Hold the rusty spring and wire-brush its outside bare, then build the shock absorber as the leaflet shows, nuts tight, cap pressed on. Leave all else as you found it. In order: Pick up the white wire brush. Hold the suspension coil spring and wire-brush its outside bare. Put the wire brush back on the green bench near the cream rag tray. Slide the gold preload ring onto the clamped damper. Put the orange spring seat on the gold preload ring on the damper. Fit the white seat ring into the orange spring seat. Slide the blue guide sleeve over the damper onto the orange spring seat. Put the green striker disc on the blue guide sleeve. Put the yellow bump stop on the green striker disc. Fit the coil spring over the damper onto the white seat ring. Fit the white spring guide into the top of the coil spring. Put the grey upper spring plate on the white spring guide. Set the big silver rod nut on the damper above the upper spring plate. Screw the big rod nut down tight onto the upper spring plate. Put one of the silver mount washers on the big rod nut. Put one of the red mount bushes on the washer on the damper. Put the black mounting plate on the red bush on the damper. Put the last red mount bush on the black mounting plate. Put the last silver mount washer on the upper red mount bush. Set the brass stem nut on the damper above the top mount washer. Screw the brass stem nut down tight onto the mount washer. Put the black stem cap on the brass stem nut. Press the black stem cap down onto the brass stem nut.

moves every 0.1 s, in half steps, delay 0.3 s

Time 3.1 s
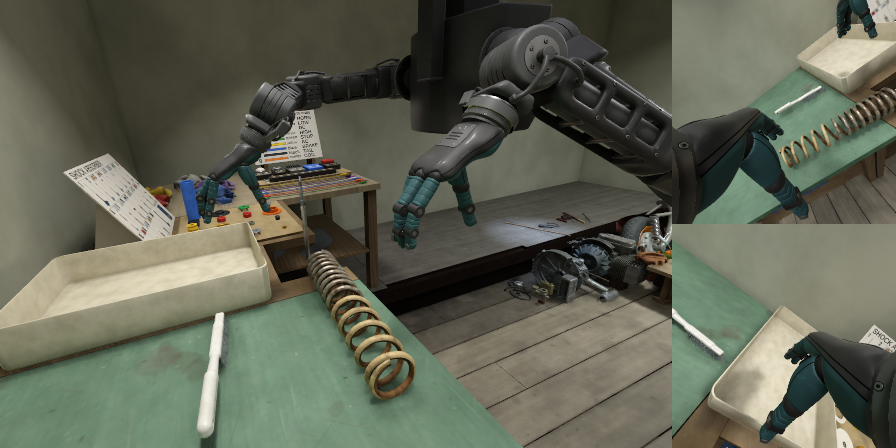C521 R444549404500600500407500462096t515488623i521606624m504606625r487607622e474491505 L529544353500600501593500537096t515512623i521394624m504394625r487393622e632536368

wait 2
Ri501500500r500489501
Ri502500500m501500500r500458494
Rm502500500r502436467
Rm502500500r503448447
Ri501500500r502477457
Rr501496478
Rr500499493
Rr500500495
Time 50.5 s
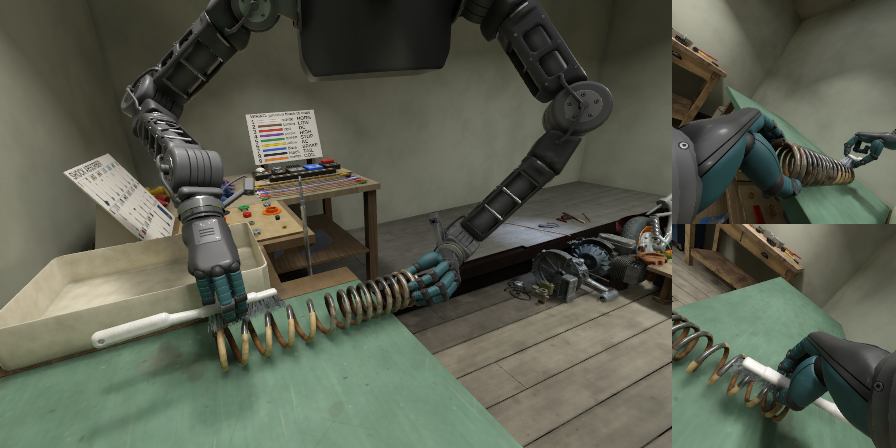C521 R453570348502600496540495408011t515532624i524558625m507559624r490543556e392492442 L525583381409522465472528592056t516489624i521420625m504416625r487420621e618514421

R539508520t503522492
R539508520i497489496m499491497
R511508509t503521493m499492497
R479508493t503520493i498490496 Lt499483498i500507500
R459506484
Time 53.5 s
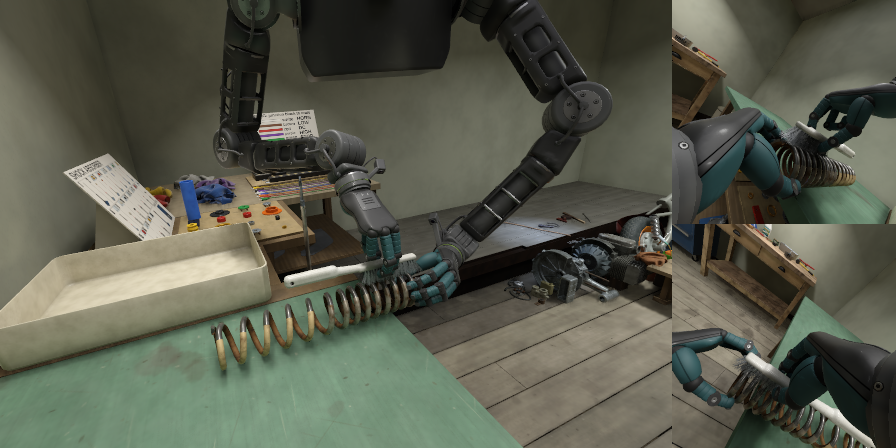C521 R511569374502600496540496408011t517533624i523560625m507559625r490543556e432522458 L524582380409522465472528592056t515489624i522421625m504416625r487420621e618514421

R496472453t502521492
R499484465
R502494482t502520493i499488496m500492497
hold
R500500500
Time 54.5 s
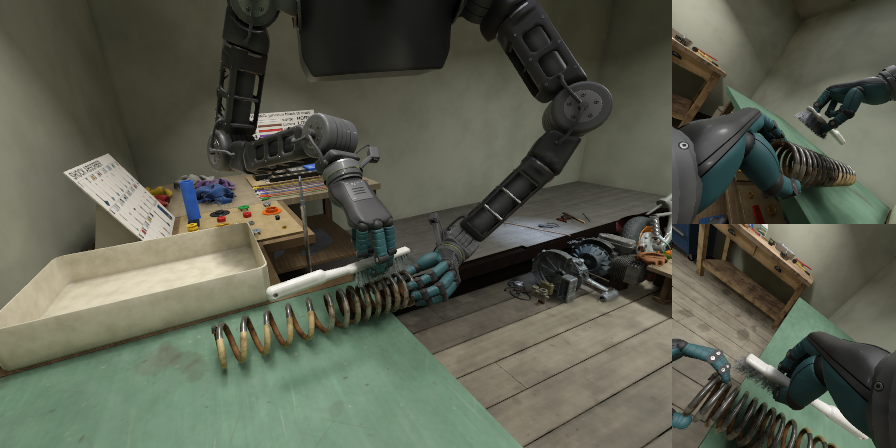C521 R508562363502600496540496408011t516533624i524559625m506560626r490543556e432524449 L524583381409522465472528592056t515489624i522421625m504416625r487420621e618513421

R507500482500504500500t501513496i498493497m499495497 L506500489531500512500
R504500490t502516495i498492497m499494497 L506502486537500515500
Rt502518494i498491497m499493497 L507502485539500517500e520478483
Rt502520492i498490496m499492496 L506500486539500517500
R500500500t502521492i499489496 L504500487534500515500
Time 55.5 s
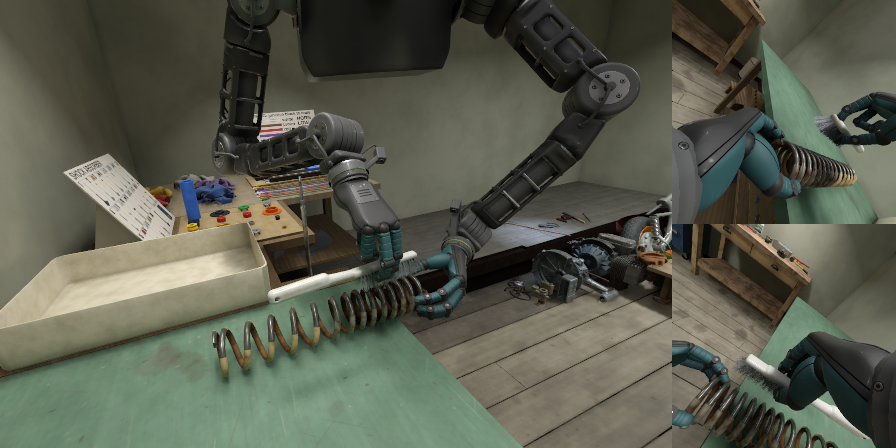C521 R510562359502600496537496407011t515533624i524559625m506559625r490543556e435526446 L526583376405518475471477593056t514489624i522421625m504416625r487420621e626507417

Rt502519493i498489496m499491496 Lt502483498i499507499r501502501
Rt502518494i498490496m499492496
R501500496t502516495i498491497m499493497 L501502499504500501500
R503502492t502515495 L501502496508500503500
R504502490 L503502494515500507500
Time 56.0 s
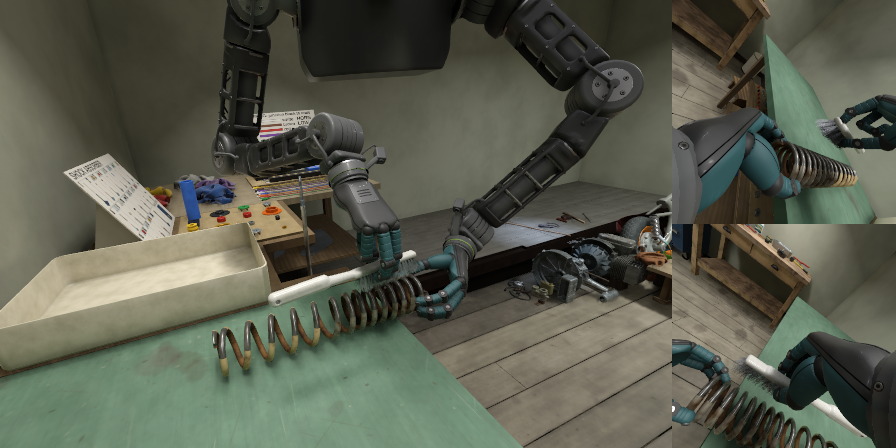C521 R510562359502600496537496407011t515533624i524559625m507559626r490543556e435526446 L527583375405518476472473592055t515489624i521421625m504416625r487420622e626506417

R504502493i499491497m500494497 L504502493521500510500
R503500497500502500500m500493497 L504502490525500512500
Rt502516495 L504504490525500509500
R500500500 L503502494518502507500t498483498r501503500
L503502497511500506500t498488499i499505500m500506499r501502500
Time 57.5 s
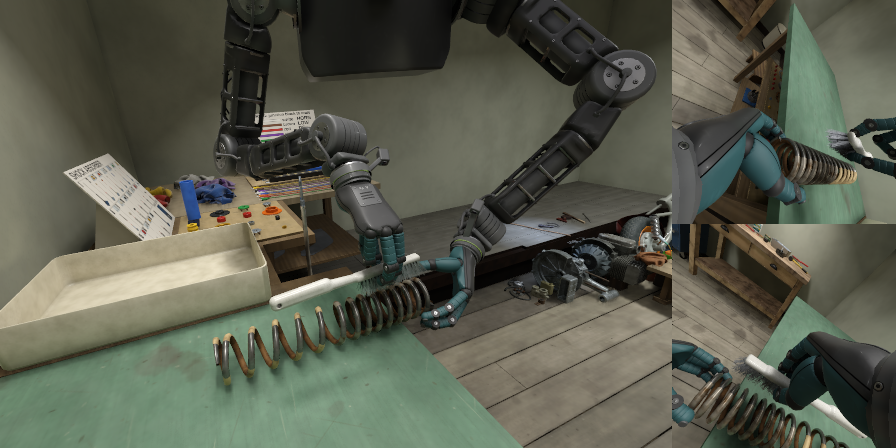C521 R511562357502600496537496407012t515532624i524559626m507559626r490543556e437526445 L528583373403513479476448582087t516503625i521402625m504400625r487404622e629502415

L500500500497500497500
L500500500490500496500i500501500m500501500
L499498501480500491500
L499500504470500487500
L499500504458500483500e482516504
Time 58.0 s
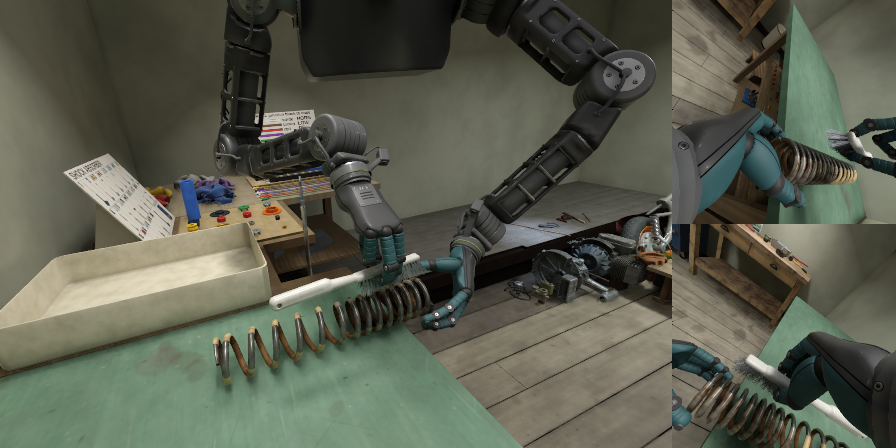C521 R511562357502600496537496407012t515532624i524559626m507559626r490543556e437526445 L528583373403514479475450583085t515503625i521403626m504403625r487403622e629503415

L499498504448500478500
L497498506439500475500
L500500508435500474500
L500500508438500474500
L499500507444498477500
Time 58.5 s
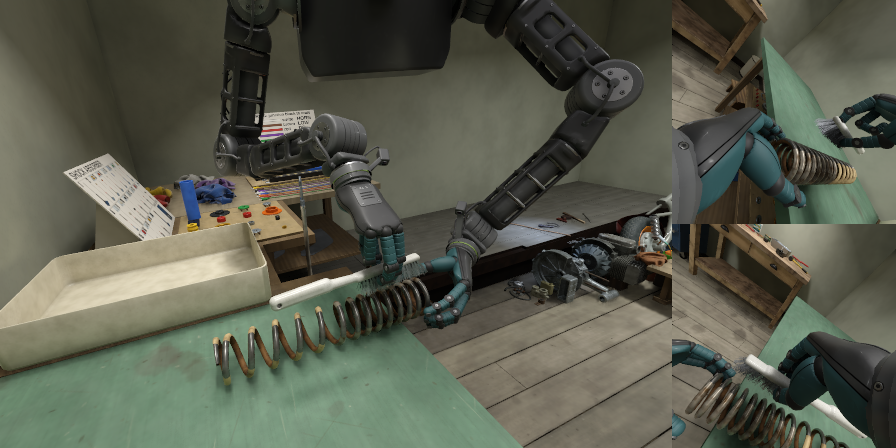C521 R511562357502600496537496407012t515532624i524559626m507559626r490543556e437526445 L528583373406520473470488595084t515503625i521404625m504404625r487403622e623508417

L499500504455498483500
L499500504465500487500e473512498
L499500501476500490500
L501500499486500494500
hold
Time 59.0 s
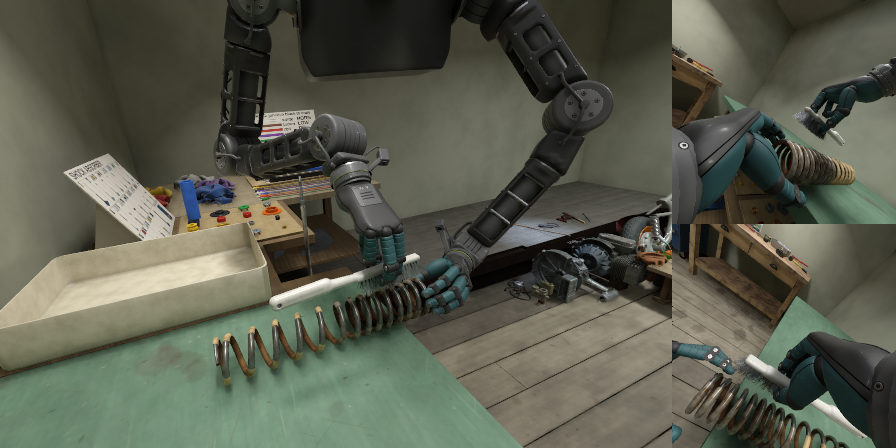C521 R511562357502600496537496407012t515532624i524559626m507559626r490543556e437526445 L528583375410522461473542587084t515503625i521404625m504404625r487403622e615514420

hold
L500500500500500500500
Rt502515496
L499500499
R504498493 L496500496
R506498486500498500500t502514496 L493498493t500495500i500506500m500506500r500506500
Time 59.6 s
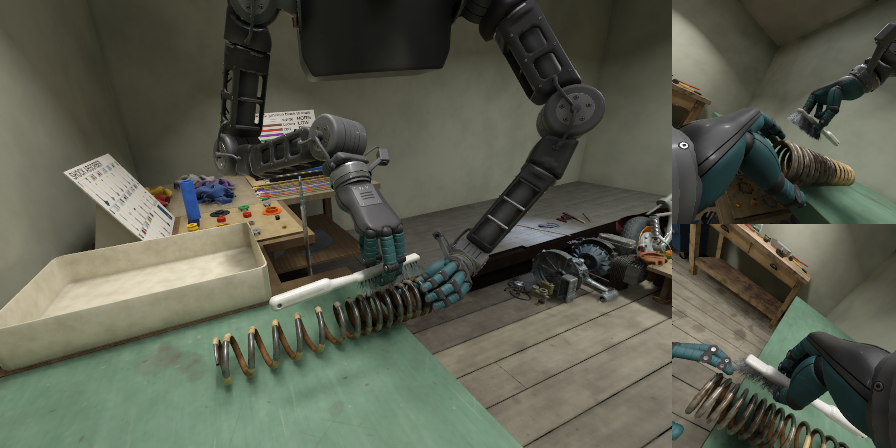C521 R511562357502600496537496407012t515532624i524559626m507559626r490543556e437526445 L528583375411522459475551582084t515503625i521404625m504404625r487403622e614515420

R507496482t502513496i499492497 L494498494t500489500i500512500m500512500r500512500
R507498485t502512496i499493497m499494497 L497498497i500511500m500512500r500512500
R506498492t501511497i499493498 Lt499490500i500511500m500512500r500512500
Ri499494498m499495498 Lt499490500i500510500m500499500r500505500
Rt502515496i498493498m500494498 L500502500504500501500t499500500i499500500m500500499r500504500
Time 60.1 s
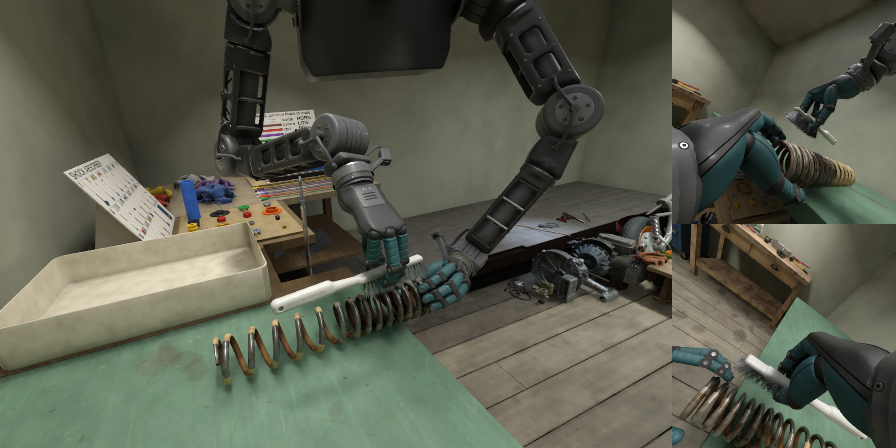C521 R512562354502600496537496407012t516532624i524559625m507559625r490543556e438527442 L526583374411522459475551582069t516496625i521412626m504412626r487412622e613515419

Rt502515495 L500502500508500503500t500496500i499502500m500501500r500501500
L501500496517500506500t501494500i499504500m500504500
Rt501512496m500495497 L503498492524500510500t501491500i500507500m500504500
R500500500t501511497 L503498489527500513500t501490499i500507499m500504499r500502500
Rm499495498 L504498487528500512500t501488499i500508499
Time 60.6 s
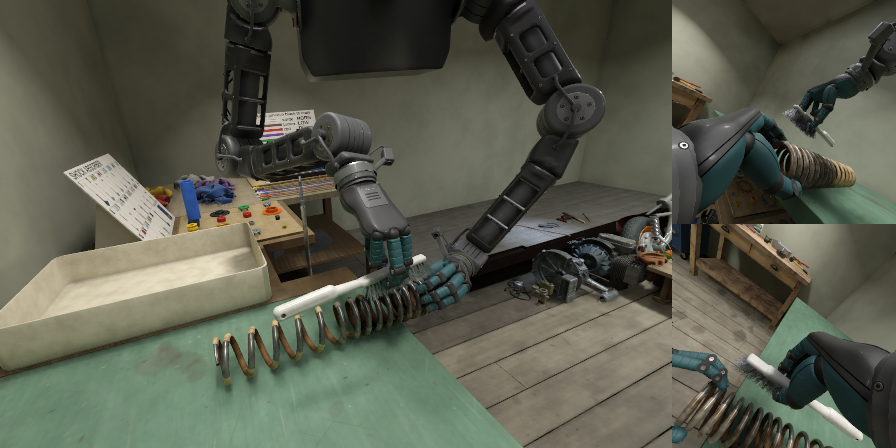C521 R513562353502600496537496407012t516532624i524559626m506559626r490543556e439527441 L527583373411522460474547584060t515490625i521416626m504415625r487418622e615514419

Rt501513496m499495498 L503498489521500507500t502486499i499508499m500503500r500502500
Rt501514496m499494498 L501500493513500504500t502484499i499510500m500504500r500503500
L500500497506500503500t502483498i499510499
Rm500495498 Lt501483498i499511499m500505499
Lt501482498
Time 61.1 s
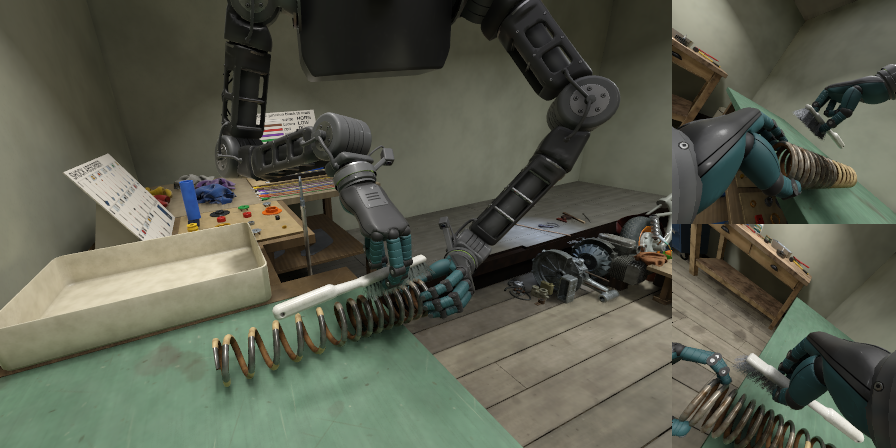C521 R513562353502600496537496407012t516532624i523559626m506559625r490543556e439527441 L528582371409522465471525592057t515490625i522418625m504418625r487418622e619511418

Rt500512496
R500500503
R500506514
R503512528
R505522545t501514496
R505532554500502500500m500494497
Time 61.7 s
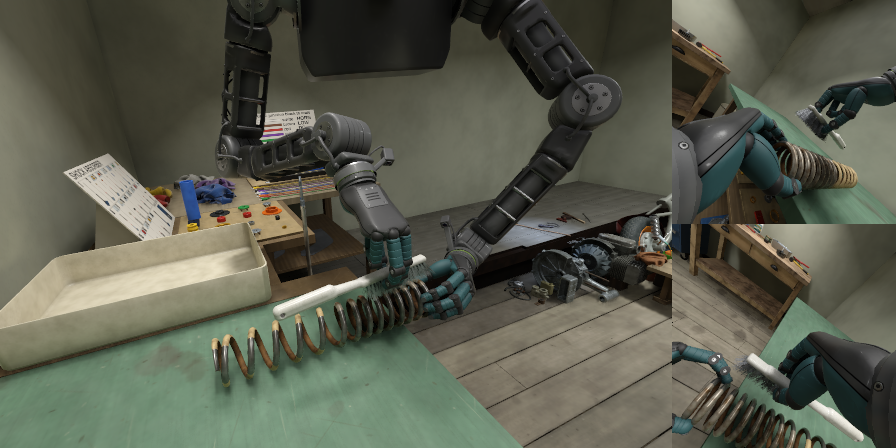C521 R513562354502600496537496407012t515532624i523559626m506559625r490543556e438527442 L528582371409522465471524593056t516489625i521418625m503418625r487419622e619511418

R502534540t501515495i499492497 Lt500482498m501505499r501503499
R504530518t501515496e496498513
R520518512e510502502
R537512517t502516495i499491497m499493498
R549512525t503517494
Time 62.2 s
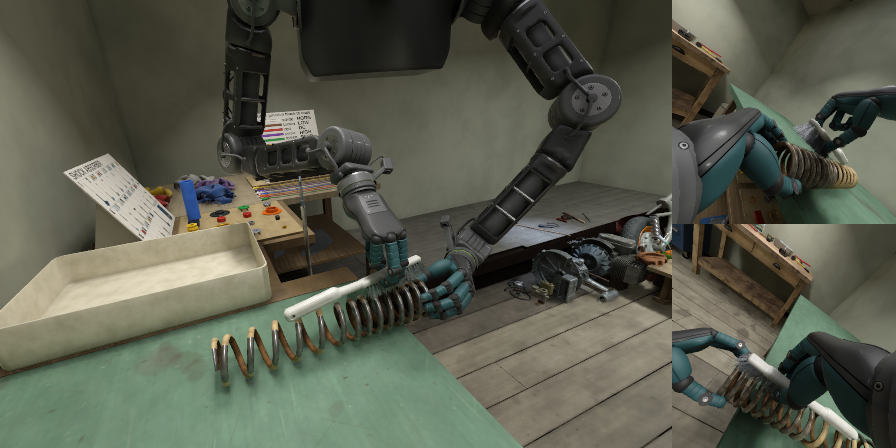C521 R514569364502600496537496407011t515532624i524558625m506559625r490543556e437526451 L528582371409522466471524593056t515489625i521419625m504418625r487419622e619511418

R542510520
R511510509t504516495m500491497
R473510493
R434512478
R407512468
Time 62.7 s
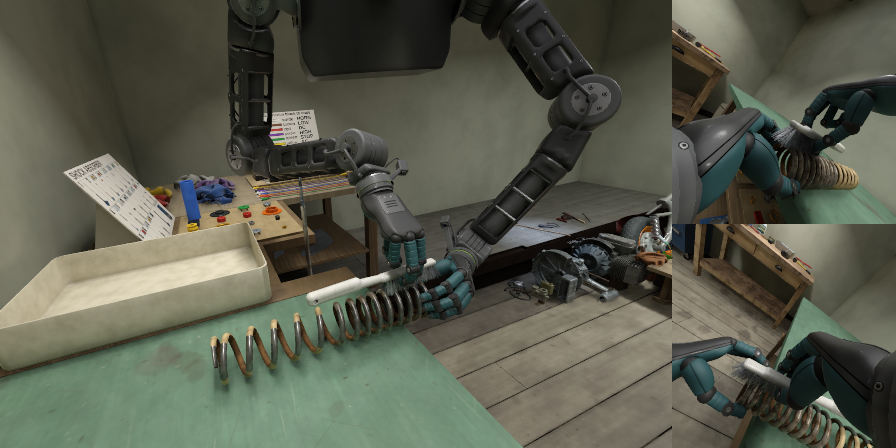C521 R522569367502600496537495407011t513533624i524558625m506560626r490543556e443527452 L527582371409522466471524593055t514489625i522419625m504418625r487419621e619511418

R396512462
R394512461 Lt504482498
R394510461
R393510462
R393510462t500515496m499493497
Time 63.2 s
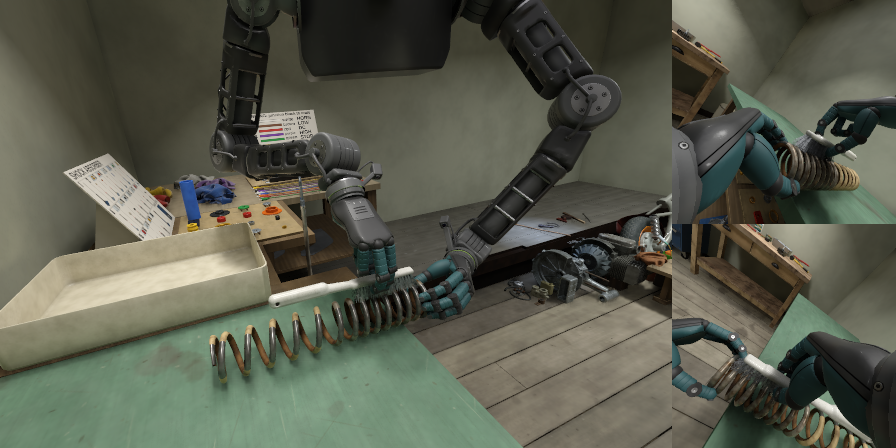C521 R503569360502600496537495407011t516533624i525559626m506559625r490543556e427522449 L527582371409522466471524593055t513489624i521420625m505418626r487418621e619511418

R396510462
R396510462e432452479
R394510463e435448477
R393510462t500513496
R400508464t500512496m500494497 Lt505482498i499507499m499507498
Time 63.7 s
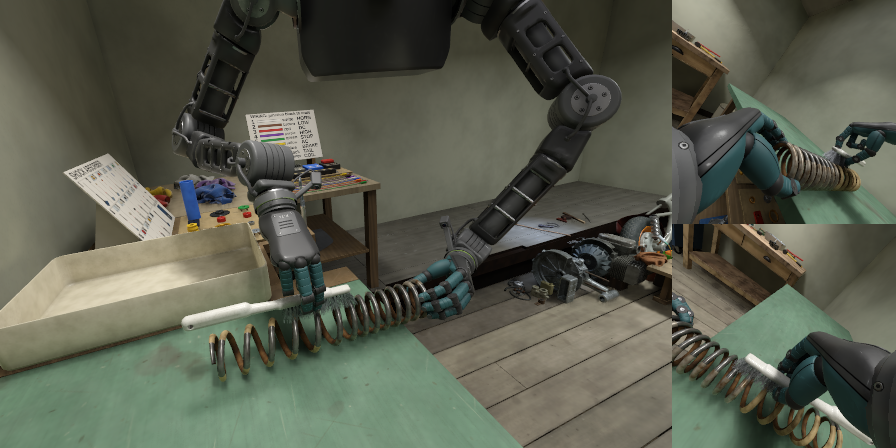C521 R477569349502600496537495407011t517533624i525559626m506559625r490543556e408511444 L527582371409522466471524593055t514489625i521421625m505418626r487419621e619511418

R418508471t499511497
R445508481
R487506498t500513496m500493497
R520506512t500514496i497489496m500492497
R541508519
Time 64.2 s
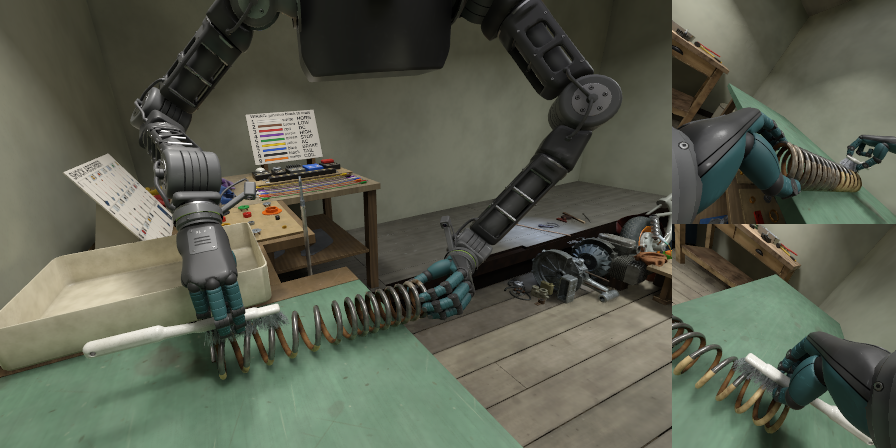C521 R453570340502600496537496407011t516533624i525560626m506559625r490543556e396499439 L527582371408522466471524593055t515489625i521421625m504418626r487419621e619511418

R539508517t503514496
R510508507
R477506494t505513497i499491497m499490496
R459506487
R459506487
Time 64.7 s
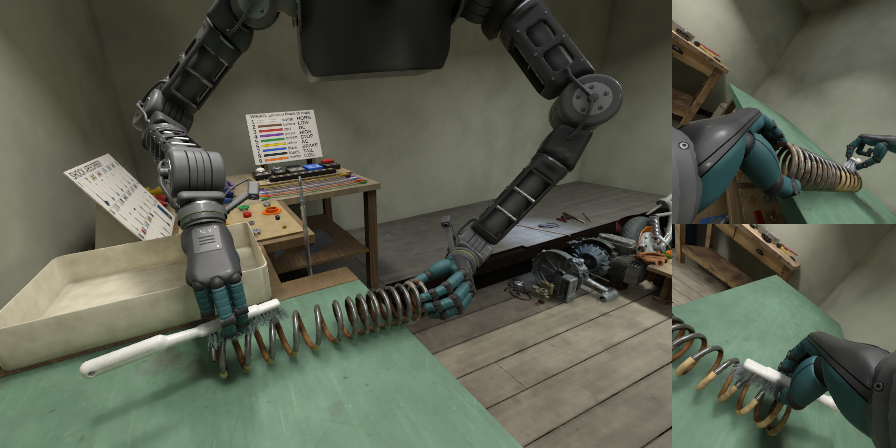C521 R459570342502600496537496407011t513533624i524558626m507561626r490543556e399503440 L528582371408522466472524593055t515489625i521421625m504418626r487419621e619511418

R487506498t500511497i498491497m499493497
R518508510t499509497m499495497
R538508519t500508498i498492497m500496498
R538506519t502506499i498494498
R510506507t504509498i498493498m500492497
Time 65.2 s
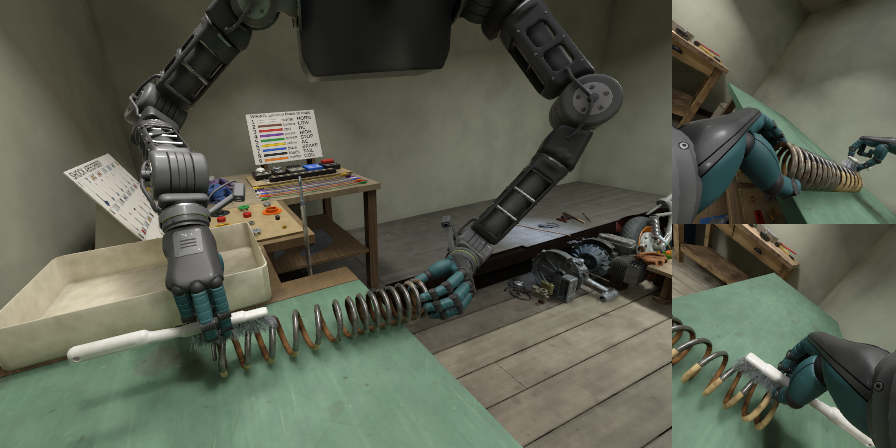C521 R453570340502600496537496407011t516533624i525559626m506559626r490543556e397500439 L528582371408522466472524593055t515489624i521421625m504418626r487419621e619511418

R477506494t505512497i498492497m499491496
R458506485i499492497
R459506487t502511497m499493497
R490506498t499510497m500495498
R525506512
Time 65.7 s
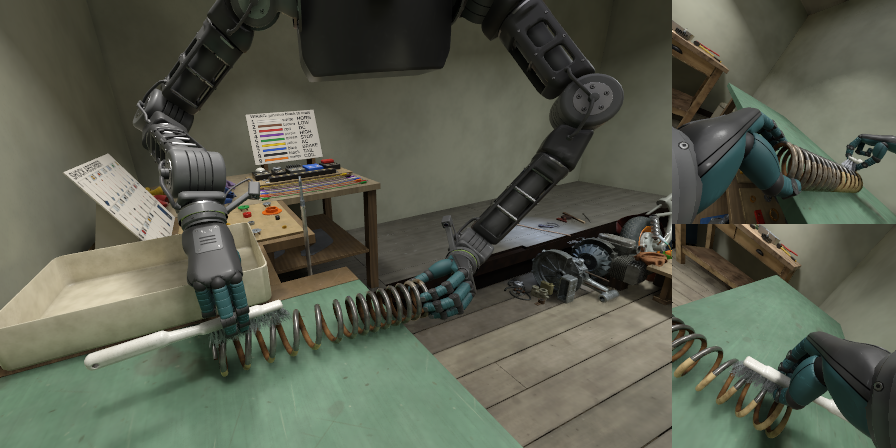C521 R456570341502600496537496407011t517532624i524559626m506559625r490543556e397500439 L528582371408522467472524593055t515489624i521421625m504418626r487419621e619511418

R563506528
R590506538t503512497m499493497
R600508542t504513496m499492496
R601508544t504514496i498492497m499491496
R601508544
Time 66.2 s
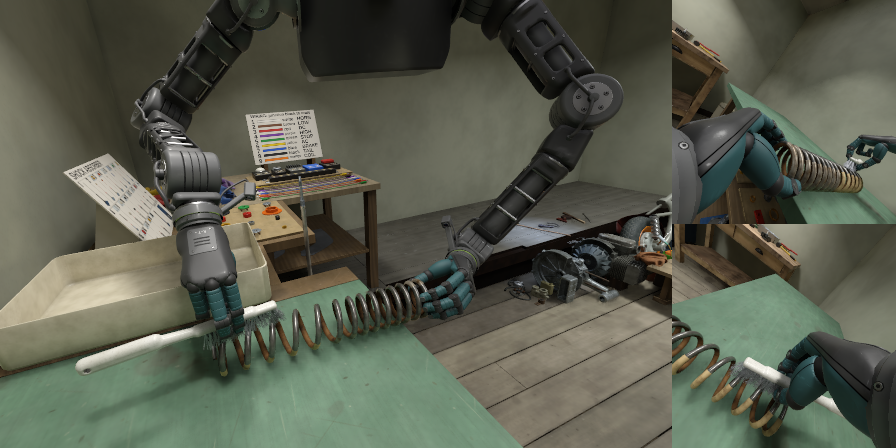C521 R458570342502600496537496407012t514532624i524558625m507560626r490543556e399503440 L528582371408522467472524593055t515489624i521421625m504418626r487419621e619511418

R603508545t505516496i498490497m500490496
R603508545t505517495 L499500499
R601508544m500489496
R601508544t505515495i498490496m499490496
R601508544t505513496i498491496m499491496
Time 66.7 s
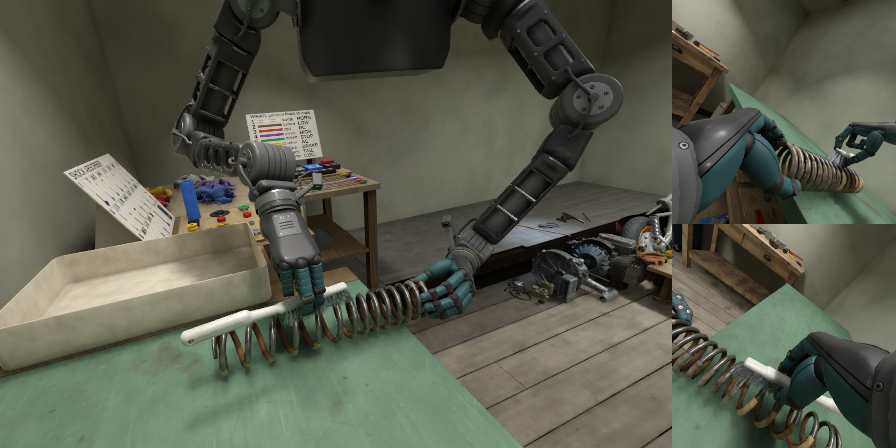C521 R487570354502600496537495407011t514533624i524558626m506560626r490543556e419519447 L528582371408522467472524593055t515489624i521421625m504418626r487419621e619511418

R600510545t505511497i498492497m499492497
R596508543
R577508536t505514496m499491496
R552508525t505515496i499491497
R508510506
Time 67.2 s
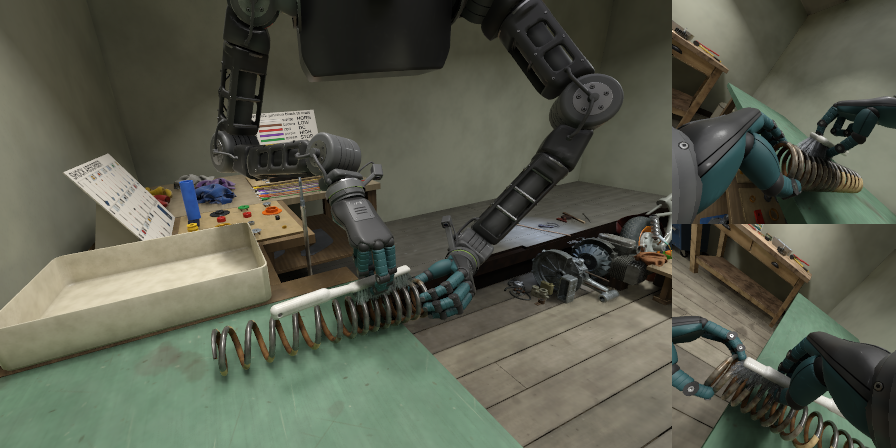C521 R514570364502600496536495407011t514532624i524558625m506560626r490543556e439526451 L528582371408522467472524593055t515489624i521421625m504418626r487419621e619511418

R473510493m500492497
R451510484e459492490 Lt503482498i500506500m499507498
R451508484t500514495i498490496m500494497
R463498485
R480484488t498513496m500495498
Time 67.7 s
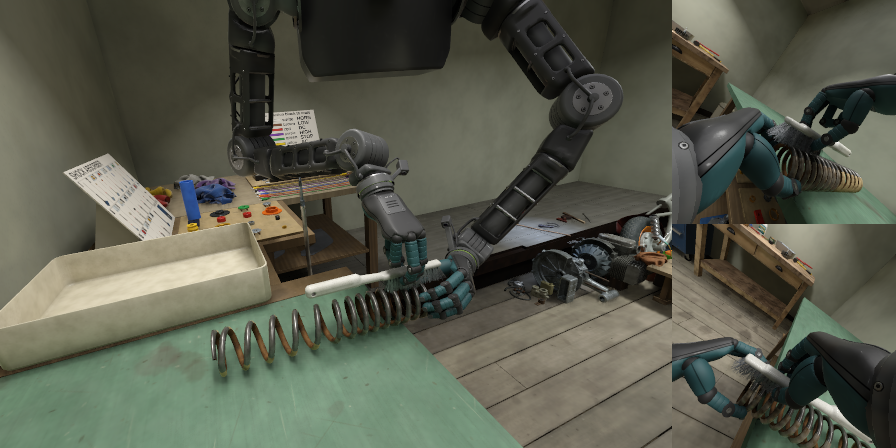C521 R519569366502600496537495407011t518532624i524559626m506558625r490543556e440526451 L527582371408522467472524593055t515489624i521421625m504418626r487419621e619511418

R489470472t500516495
R493464453t501519494i498490497m500493498
R496472450m499493497 Lt501482498
R498482463
R497492480t501516496i498491497
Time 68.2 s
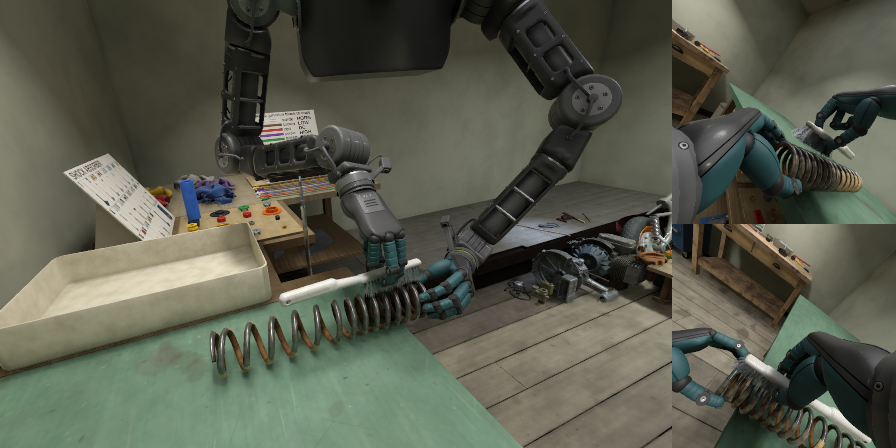C521 R512565360502600496537496407011t516531624i524558625m506558625r490543556e437526446 L527582371408522466471524593055t517489624i521421625m503417626r487420621e619511418

Rt501513496i498492497m500495497
Rt501512497i498493498m500496498 Lt500482498
Rt500510497i498494498m500497499
R501500499t500508498i499495498m500498499
R501500493499502501500t500507498i499495498r500500501 L500500497506498503500
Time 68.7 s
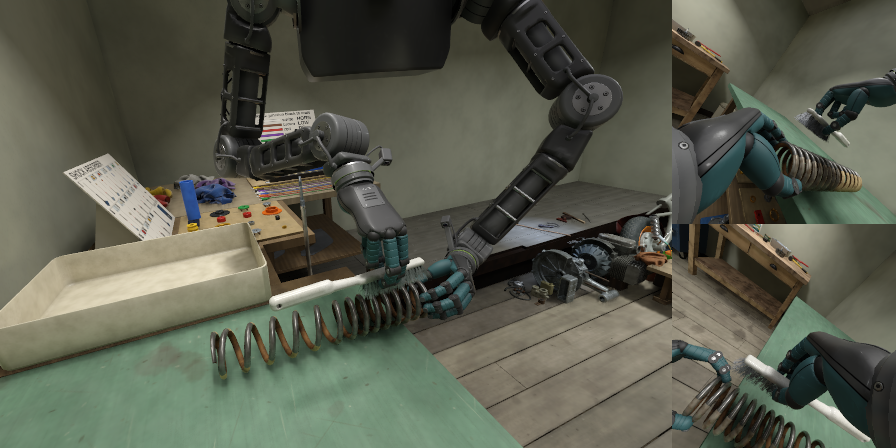C521 R512562354502600497537496407011t516531625i524558625m506558625r490543556e438527442 L528582371409522466471524593055t516489624i521421625m503417626r487420621e619511418

R503498486499506501500i500496499 L503500494513498504500
R504498482500506500500r500500502 L504500490523500509500
R504500482500506500500t501510497i499495498m500497499r500500501 L506500486532500513500t499482498
R500500489t501510497 L507502482541500516500e520476486
Rr500500499 L507502482545498517500e520474483
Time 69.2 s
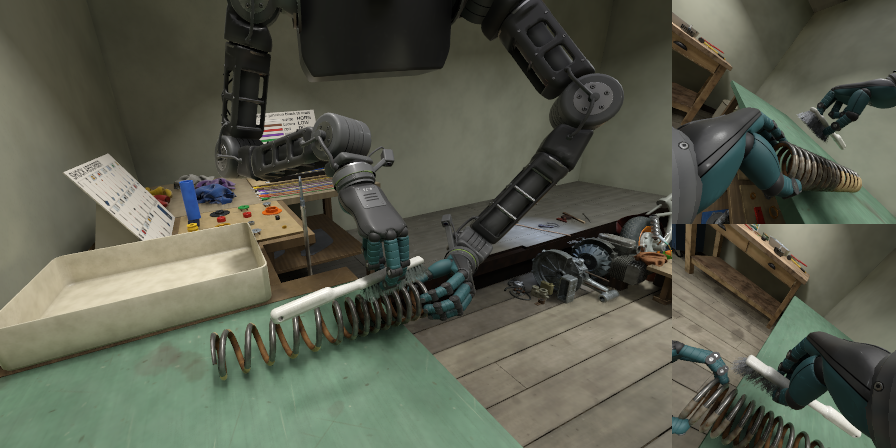C521 R512562352501600496534496406012t515531625i524558626m506559625r490543556e440528440 L528582371408522467470517594055t516489624i521421625m503417626r487420621e621510417

Rt501511497i499494498m500495498 L507500485542498517500
R500500500t501513496i499493497m500494497 L507500487537500515500
Rt501514496i498492497 L504500490527500510500
L504500493517500506500
Rt502515496 L503500497508500503500
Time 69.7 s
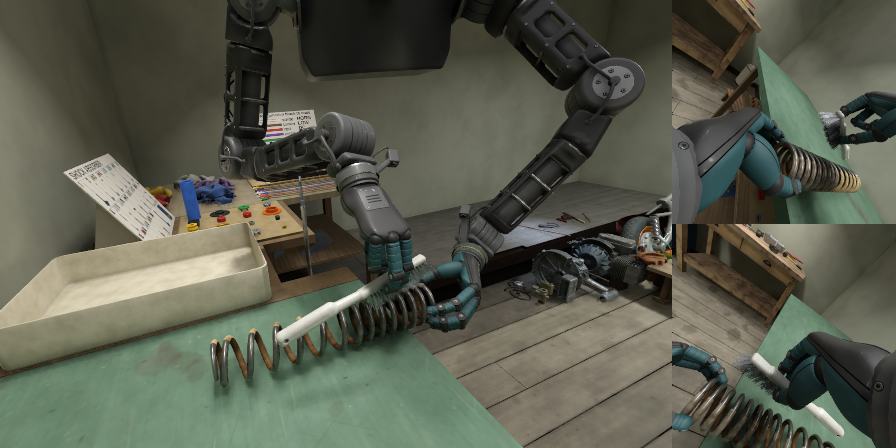C521 R512562350501600496532496405011t515532624i524558625m506559625r490543556e441528440 L529582367405518475471476593055t514489624i521421625m503417626r487419621e626504414

Rt502515495
hold
Rt501514496
R501500501
R504506513
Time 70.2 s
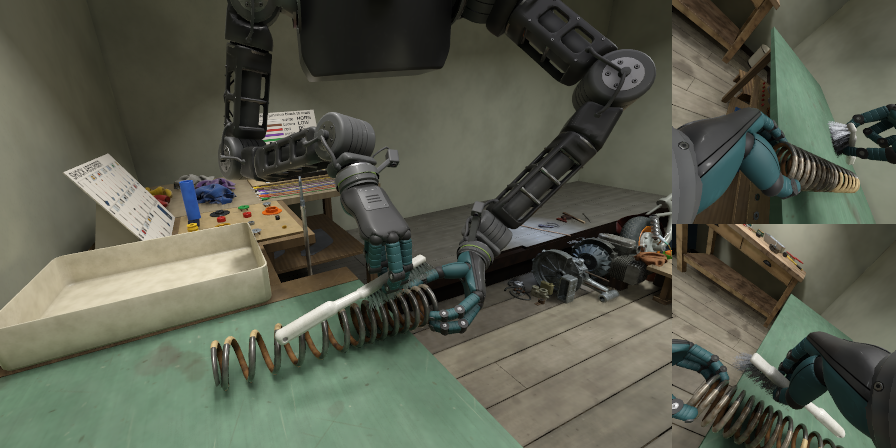C521 R512562350501600496532496405010t515532624i523558625m506558625r490543556e441528440 L530582365404517477472465589055t514489624i521421625m503417626r487419621e627502413

R507514527t501513496i499493498m500495498
R509524544t501512496
R512530550
R508532537t501511497m499496498
R507530518t502510497i499495498
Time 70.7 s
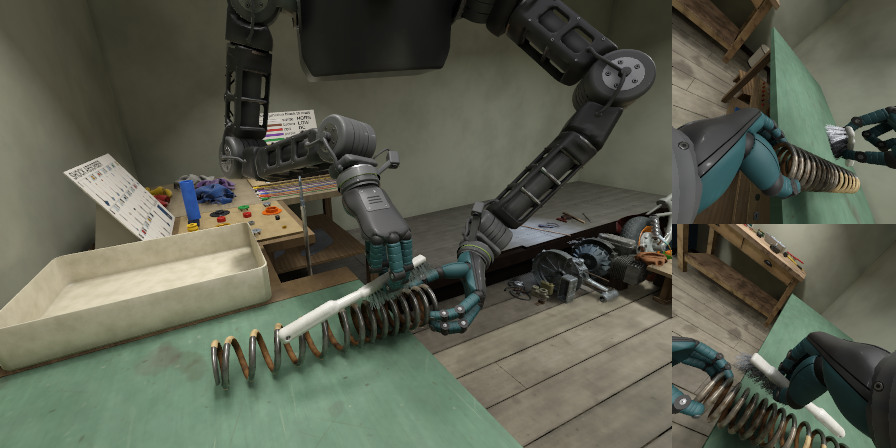C521 R513564354501600496532496405010t515532624i523558625m507558625r490543556e441527444 L530582365404517477472465589054t514489624i521421625m503417626r487419621e627502413

R518520510
R537512515t502512497i499494498m500495499
R548512520t503517495i499491497m500493498e530508499 Lt503482498
R545510520t504521493i498489496m500490496e516506490
R511510509t504519493e494500489
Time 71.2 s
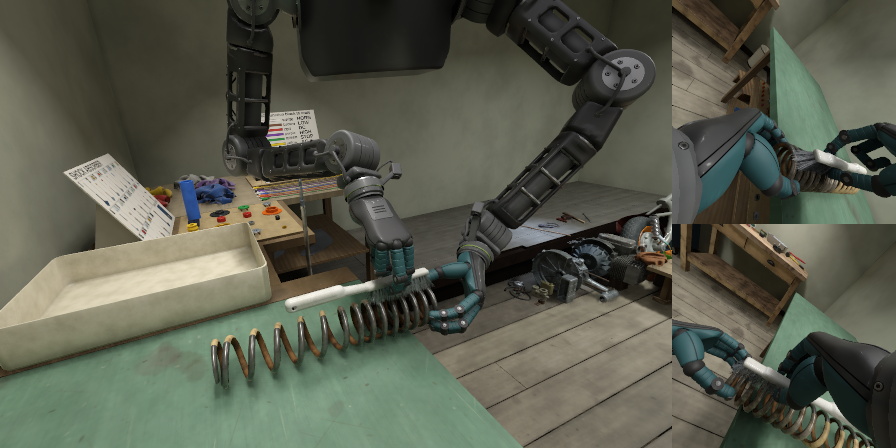C521 R517569361501600495532495405011t514532624i523558625m506559625r490543556e443527449 L530582365404517477472465590055t513489624i521422625m503417626r487419621e627502413

R472512494t504518494i498490496
R431512481t503516495i499490497m499490496
R404512471 Lt505482498
R394512466
R391512466t500515495i498489496m499492497
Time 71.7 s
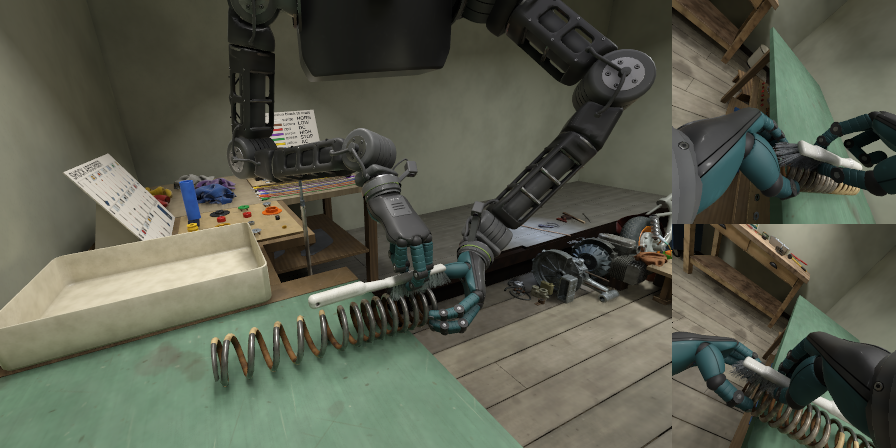C521 R520569362502600495533495406010t516534624i523559625m507559625r490543556e440527447 L530582366404517477473465590055t513489624i521422625m503417626r487419621e627503413

R391512466t499514495m499493497
R393512468t499513496i498490496
R393512468
R391512466t500515495
R391510466t500517495i498489496m500492497
